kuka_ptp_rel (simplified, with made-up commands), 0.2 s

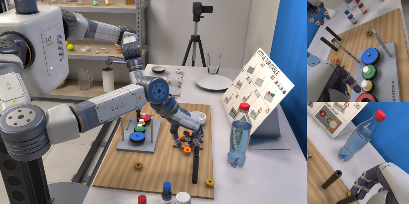R joints 71 54 -70 98 64 -62 27, 620 -239 152, 0 0 -100, 95 32 0, 21, tips 15 28 124, 24 65 125, 6 65 125, -10 40 66, -21 39 60. L joints 60 49 -74 128 60 -61 18, 416 64 106, 0 0 -100, -50 86 0, 17, tips 15 -25 124, 15 -69 126, 7 -43 74, -10 -40 66, -21 -40 59. Torso joints 646. Camera 632 -1004 689, -13 88 -46, 99 14 0

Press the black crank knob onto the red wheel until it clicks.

R: PTP_REL {A1 0.00, A2 -0.03, A3 -0.01, A4 -0.06, A5 0.02, A6 0.02, A7 -0.04}
R: GRIP(21.7)
L: PTP_REL {A1 -0.01, A2 -0.02, A3 0.01, A4 -0.05, A5 0.02, A6 0.00, A7 -0.03}
L: GRIP(15.2)
L: SET_thumb({thumb_x -0.2, thumb_y -1.8, thumb_z -0.6})
L: SET_index({index_x 0.7, index_y 3.3, index_z -0.5})
